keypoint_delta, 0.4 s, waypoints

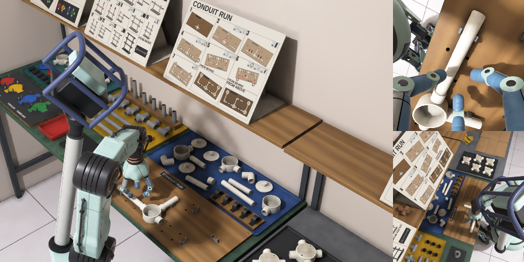R -212 1234 1343, -2 100 3, 78 -1 62, 41, tips 0 -28 147, 25 14 147, -25 14 147. Base. Camera 1294, 0 58 81, 100 0 0

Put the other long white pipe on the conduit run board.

R584497529509502539524495486t500500500i499500500m500500500 B500500500
